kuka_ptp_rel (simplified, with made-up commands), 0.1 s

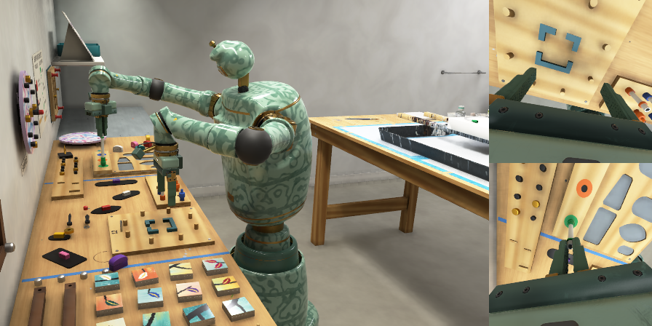R joints 117 51 -88 86 -128 127 51, 565 -322 161, 2 0 -100, -86 -50 -2, 9. L joints 114 56 -92 119 135 -113 100, 458 243 96, 1 0 -100, 0 -100 0, 110. Torso joints 215. Base. Camera 753 1453 557, -39 -88 -28, -92 40 3

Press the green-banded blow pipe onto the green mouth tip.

R: PTP_REL {A1 0.05, A2 0.02, A3 0.00, A4 0.05, A5 0.00, A6 0.03, A7 0.01}
R: GRIP(0.2)
